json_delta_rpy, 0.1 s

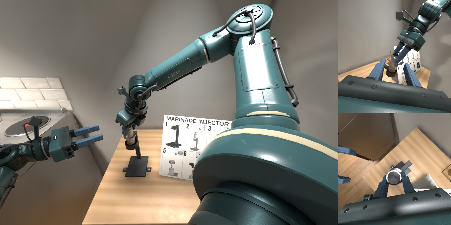R 470 -261 1030, 41 8 -91, 19 -98 0, 33. L 503 -158 1061, -21 -97 -8, -98 21 0, 50. Base. Head -49 32. Camera 88 -67 1354, 56 -64 -52, -75 -66 0

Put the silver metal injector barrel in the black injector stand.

{"right": {"position": {"x": 0.3, "y": -0.1, "z": -9.5}, "grip": 0.00}}
